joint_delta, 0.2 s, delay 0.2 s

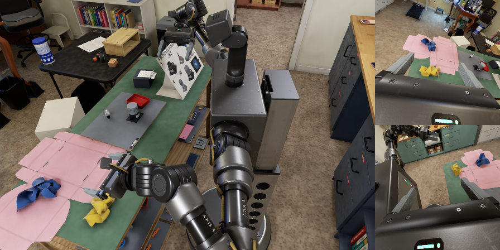R joints 110 60 -35 144 -55 35 -34, 289 -143 478, 20 85 -49, 97 -25 -3, 110. L joints 27 97 11 144 -54 -4 -43, 447 364 377, 84 -34 -43, -33 -94 11, 110. Torso joints 727. Base. Camera 135 765 968, 9 -72 -69, -100 -8 -4

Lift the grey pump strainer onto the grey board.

R498496503500496498501500 L512491497500487504499500 B500500438
